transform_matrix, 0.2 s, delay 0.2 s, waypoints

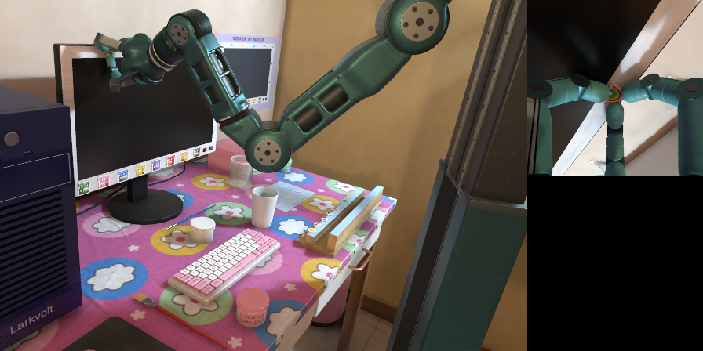R 685 -30 447, 93 -36 1, -1 1 100, 14, tips 0 -16 136, 14 8 136, -13 7 136. Base. Camera 188 798 548, 14 -92 -36, -98 -19 11
matrix: 0.358 -0.013 0.934 0.685 0.934 0.006 -0.358 -0.030 -0.001 1.000 0.014 0.447; gripper: 0.014; thumb: 0.000 -0.016 0.136; index: 0.014 0.008 0.136; middle: -0.013 0.007 0.136
base: 0.000 0.000 0.000

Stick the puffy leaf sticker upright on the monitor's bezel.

matrix: 0.413 -0.038 0.910 0.654 0.907 -0.067 -0.415 -0.025 0.076 0.997 0.007 0.447; gripper: 0.021; thumb: 0.000 -0.019 0.136; index: 0.016 0.009 0.136; middle: -0.017 0.010 0.136
base: 0.001 0.000 -0.001
